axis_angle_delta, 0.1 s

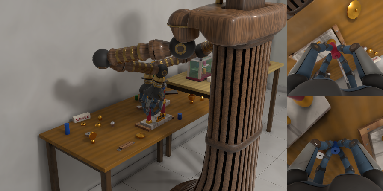R 609 -115 753, 0 0 -100, -26 96 0, 24, tips 0 -21 179, 22 0 179, 0 22 180, -22 0 179. L 442 74 824, 19 18 -96, -28 95 12, 27, tips 0 23 180, 24 0 179, 0 -24 180, -24 0 179. Base. Camera -878 1619 1713, 62 -70 -36, -75 -66 -1

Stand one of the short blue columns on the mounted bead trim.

right position: 0.0 0.0 0.3; gripper: 0.9; thumb: 0.0 0.4 -0.2; index: -0.4 0.0 -0.2; middle: 0.0 -0.6 -0.3; ring: 0.5 0.0 -0.3
left position: 0.0 0.0 1.0; gripper: 3.2; thumb: 0.0 0.2 0.0; index: 0.3 0.0 0.0; middle: 0.0 -0.3 0.0; ring: -0.2 0.0 0.0
base: 0.0 0.0 0.0
